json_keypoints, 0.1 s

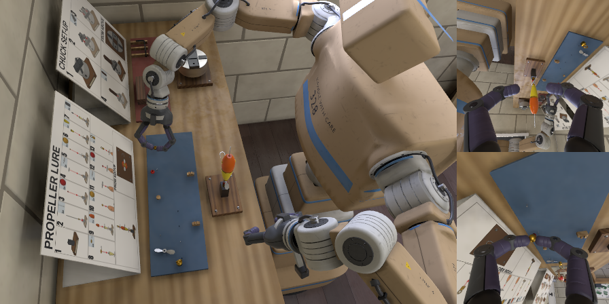R 548 -102 52, 17 44 -88, -93 36 0, 7, tips 0 -13 130, 0 11 131. L 317 240 216, 12 -48 -87, 97 24 0, 40, tips 0 29 130, 0 -28 131. Base. Camera 507 486 944, -17 -52 -84, -98 20 8
{"right": {"points": [527.7, -154.7, 158.3, 560.8, -107.0, 52.4, 535.4, -97.2, 52.4], "thumb": [0.0, -12.7, 129.6], "index": [0.0, 11.0, 130.6]}, "left": {"points": [302.3, 298.2, 320.1, 346.2, 247.6, 216.1, 287.9, 232.9, 216.0], "thumb": [0.0, 28.7, 130.4], "index": [0.0, -28.0, 130.6]}, "base": [0.0, 0.0, 0.000]}

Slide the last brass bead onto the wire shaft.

{"right": {"points": [503.1, -133.2, 202.0, 534.3, -85.2, 96.1, 515.9, -77.3, 96.1], "thumb": [0.0, -10.4, 128.5], "index": [0.0, 8.3, 129.5]}, "left": {"points": [301.9, 298.2, 320.0, 345.9, 247.6, 216.1, 287.9, 232.8, 216.0], "thumb": [0.0, 28.1, 130.3], "index": [0.0, -27.2, 130.5]}}
